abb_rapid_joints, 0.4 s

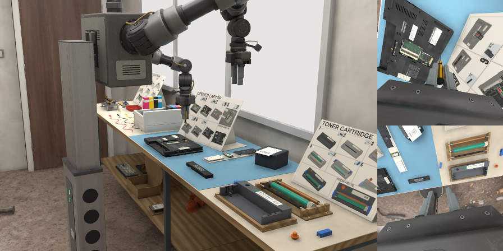R joints 128 40 -123 123 -69 20 -12, 449 -290 1242, 0 0 -100, 0 -100 0, 30. L joints 70 38 -90 68 -73 -10 42, 567 365 955, 0 0 -100, 97 22 0, 14. Torso joints 932. Base. Camera -498 -1609 1457, 47 85 -24, 88 -48 0
T_ROB_R: MoveAbsJ [127.8,40.2,-123.3,122.9,-68.8,19.6,-11.7], vmax, fine, tool0;
T_ROB_R: g_MoveTo 29.9;
T_ROB_L: MoveAbsJ [70.4,37.8,-89.6,68.5,-73.3,-10.2,42.0], vmax, fine, tool0;
T_ROB_L: g_MoveTo 13.6;
Set_torso [932.4];
Set_base [0.0,0.0,0.0];

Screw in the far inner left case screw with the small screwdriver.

T_ROB_L: MoveAbsJ [68.8,37.5,-86.1,66.9,-74.9,-11.9,94.1], vmax, fine, tool0;
T_ROB_L: g_MoveTo 0.0;
